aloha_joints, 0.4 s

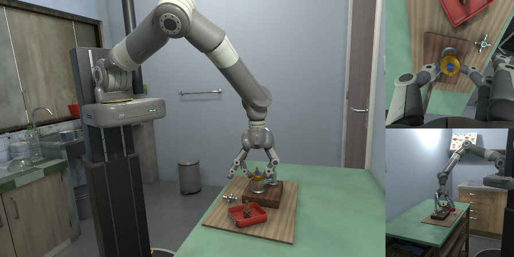R joints -4 65 47 103 -81 53 -140, 464 345 115, -1 0 -100, -84 -54 1, 36, tips 0 -30 175, 30 99 175, 0 29 177, -30 102 174. Torso joints 892. Base. Camera 980 -363 473, -77 61 -20, 63 77 -8
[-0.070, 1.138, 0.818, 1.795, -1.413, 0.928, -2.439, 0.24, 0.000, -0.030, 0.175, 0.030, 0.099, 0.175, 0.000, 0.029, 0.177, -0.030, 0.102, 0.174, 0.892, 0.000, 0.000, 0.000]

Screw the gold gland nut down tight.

[-0.056, 1.133, 0.814, 1.799, -1.410, 0.931, -2.450, 0.24, 0.000, -0.032, 0.175, 0.030, 0.099, 0.175, 0.000, 0.031, 0.178, -0.030, 0.103, 0.173, 0.892, 0.000, 0.000, 0.000]
